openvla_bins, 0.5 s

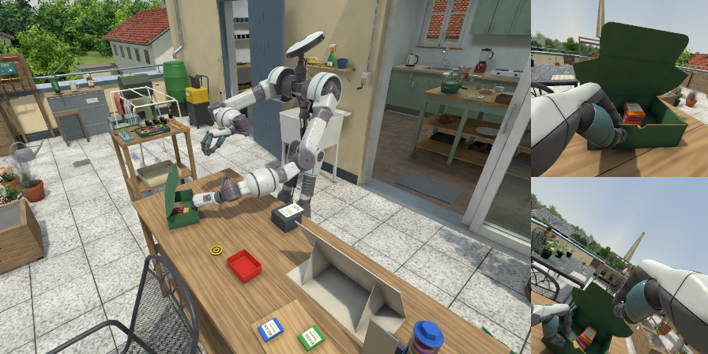R -309 -133 1487, -48 87 9, -67 -30 -68, 0, tips 20 50 153, 30 65 155, 6 63 154. L -375 156 1506, -46 41 78, 84 -6 53, 0, tips 22 -47 152, 26 -65 154, 9 -55 81. Base. Camera 934, -2 -87 -49

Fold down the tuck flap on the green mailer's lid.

128 128 128 128 128 128 0 128 128 128 128 128 128 128 128 128 167 116 146 126 121 129 0 128 128 128 128 128 128 128 128 128 128 128 128
